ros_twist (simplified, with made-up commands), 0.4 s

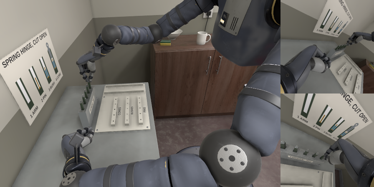R 624 -106 128, 9 -2 -100, 96 -25 9, 0, tips 14 42 124, 16 53 126, 7 44 66, -10 42 58, -22 41 53. L 592 140 69, -37 -86 -34, -92 40 0, 0, tips 13 -39 123, 21 -48 125, 4 -49 125, -12 -51 122, -28 -53 110. Base. Camera 436 547 499, -4 -81 -58, -100 7 -3

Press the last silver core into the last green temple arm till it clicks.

right_twist: {linear: {x: 0.001, y: -0.001, z: -0.014}, angular: {x: 0.00, y: 0.00, z: 0.00}}
right_gripper: {position: 0.000}
right_thumb: {thumb_x: 0.000, thumb_y: 0.000, thumb_z: 0.000}
right_index: {index_x: 0.000, index_y: 0.000, index_z: 0.000}
right_middle: {middle_x: 0.000, middle_y: 0.003, middle_z: -0.004}
right_ring: {ring_x: -0.002, ring_y: 0.002, ring_z: -0.002}
right_little: {little_x: -0.001, little_y: 0.002, little_z: -0.004}
left_twist: {linear: {x: 0.000, y: 0.000, z: 0.000}, angular: {x: 0.00, y: 0.00, z: 0.00}}
left_gripper: {position: 0.000}
left_thumb: {thumb_x: 0.000, thumb_y: 0.000, thumb_z: 0.000}
left_index: {index_x: 0.000, index_y: 0.000, index_z: 0.000}
left_middle: {middle_x: 0.000, middle_y: 0.000, middle_z: 0.000}
left_ring: {ring_x: 0.000, ring_y: 0.000, ring_z: 0.000}
left_little: {little_x: 0.000, little_y: 0.000, little_z: 0.000}
cmd_vel: {linear: {x: 0.000, y: 0.000}, angular: {z: 0.000}}
